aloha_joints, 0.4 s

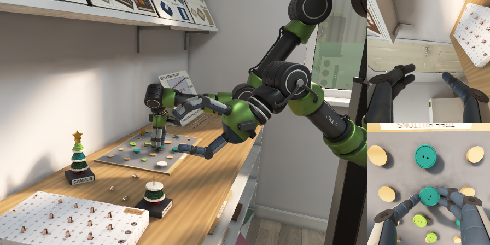R joints 3 25 70 -40 -100 -85, 598 -322 825, 0 0 -100, 24 97 0, 33, tips 0 -25 145, 12 26 146, -12 25 147. L joints 15 -16 144 0 -85 0, 507 337 1093, 96 26 -13, -13 -3 -99, 53, tips 0 35 145, 12 -35 146, -12 -35 146. Torso joints 641. Base. Camera 512 907 1265, -1 -96 -26, -100 0 4
[0.269, -0.276, 2.509, 0.003, -1.489, -0.004, 0.42, 0.000, 0.035, 0.145, 0.012, -0.035, 0.146, -0.012, -0.035, 0.146, 0.059, 0.429, 1.228, -0.701, -1.754, -1.484, 0.27, 0.000, -0.025, 0.145, 0.012, 0.026, 0.146, -0.012, 0.025, 0.147, 0.641, 0.000, 0.000, 0.000]

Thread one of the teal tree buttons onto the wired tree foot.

[0.269, -0.276, 2.509, 0.004, -1.489, -0.005, 0.42, 0.000, 0.036, 0.145, 0.012, -0.034, 0.146, -0.012, -0.034, 0.146, 0.023, 0.404, 1.334, -0.712, -1.789, -1.565, 0.15, 0.000, -0.010, 0.140, 0.012, 0.012, 0.142, -0.012, 0.013, 0.143, 0.641, 0.000, 0.000, 0.000]
